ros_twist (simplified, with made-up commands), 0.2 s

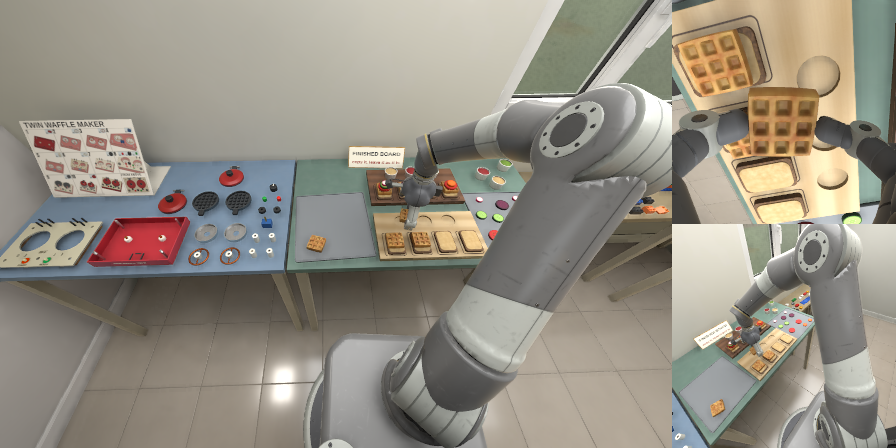R 579 -73 106, 2 0 -100, 98 -21 2, 50, tips 0 -39 163, 30 104 172, 0 34 162, -30 104 172. Base. Camera 15 159 778, 61 2 -79, 4 -100 0

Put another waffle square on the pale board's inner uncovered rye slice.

twist: {linear: {x: -0.074, y: -0.220, z: -0.004}, angular: {x: 0.01, y: 0.04, z: 0.44}}
gripper: {position: 0.035}
thumb: {thumb_x: 0.000, thumb_y: 0.000, thumb_z: 0.000}
index: {index_x: 0.000, index_y: 0.000, index_z: 0.000}
middle: {middle_x: 0.000, middle_y: 0.000, middle_z: 0.000}
ring: {ring_x: 0.000, ring_y: 0.000, ring_z: 0.000}
cmd_vel: {linear: {x: 0.000, y: 0.000}, angular: {z: 0.00}}
